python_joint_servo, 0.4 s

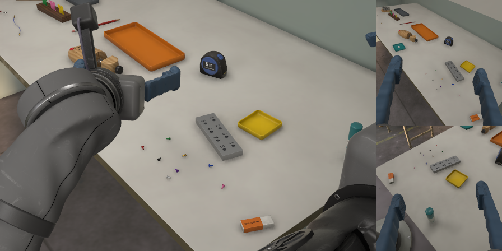R joints -31 58 45 122 -95 79 -72, 421 -390 235, 55 64 -54, 80 -59 12, 124. L joints 38 54 -22 142 78 -74 -135, 497 130 357, 70 -61 -36, -67 -74 -5, 124. Camera -71 410 726, 67 -45 -59, -58 -81 -3
right.servo_j([-0.534, 1.018, 0.786, 2.125, -1.650, 1.384, -1.256])
right.gripper.move(0.124)
left.servo_j([0.672, 0.941, -0.387, 2.483, 1.366, -1.289, -2.361])
left.gripper.move(0.124)

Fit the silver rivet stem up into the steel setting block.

right.servo_j([-0.512, 1.036, 0.740, 2.170, -1.682, 1.337, -1.168])
right.gripper.move(0.084)
